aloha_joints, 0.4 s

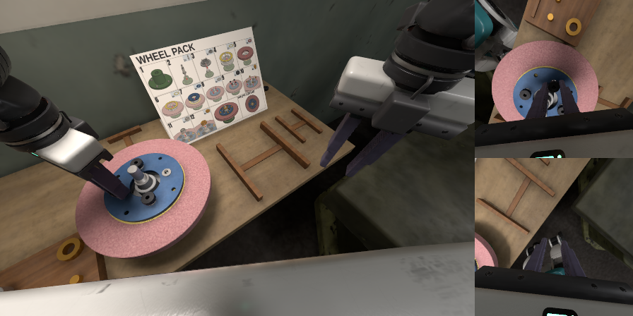R joints 146 53 -121 132 -56 83 100, 300 -210 221, 0 0 -100, -54 -84 0, 35. L joints 106 63 -93 133 -77 94 42, 324 235 152, 0 0 -100, 47 88 0, 27. Torso joints 381. Base. Head -5 54. Camera 143 -7 481, 58 -6 -81, -9 -100 0
[1.851, 1.100, -1.625, 2.314, -1.346, 1.633, 0.728, 0.21, 2.547, 0.933, -2.109, 2.302, -0.976, 1.452, 1.748, 0.27, 0.381, 0.000, 0.000, 0.000, -0.095, 0.943]

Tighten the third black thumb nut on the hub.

[1.820, 1.103, -1.588, 2.310, -1.344, 1.652, -0.186, 0.00, 2.550, 0.932, -2.108, 2.301, -0.973, 1.454, 1.748, 0.27, 0.380, 0.000, 0.000, 0.001, -0.096, 0.943]
